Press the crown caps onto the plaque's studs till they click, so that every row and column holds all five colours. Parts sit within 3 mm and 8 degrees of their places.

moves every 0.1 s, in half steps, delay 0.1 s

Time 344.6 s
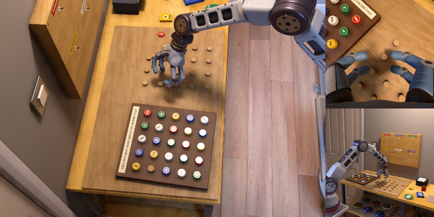C560 R483822467460587470442501581045t518469631i518531631m482531631r482469631e581721451

R488500607499504502500
R488502609500504500500
R486500607500506500500
R486502609
R488504609500504500500
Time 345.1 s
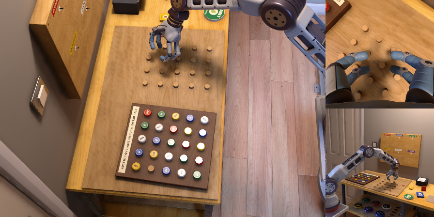C560 R479823496459587472445501584045t518469631i518531631m482531631r482469631e578733465

R488510609502504501500
R489516599501506502500
R490522583
R492524560500504500500
R493526536500502500500
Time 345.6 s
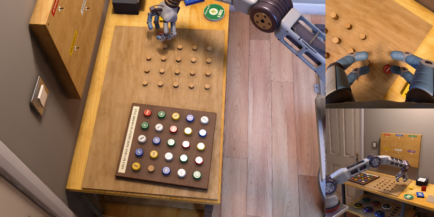C560 R477825522457586474448500586045t518469631i518531631m482531631r482469631e575755480

R497522518
R498520506
R499512502
R500506500
hold
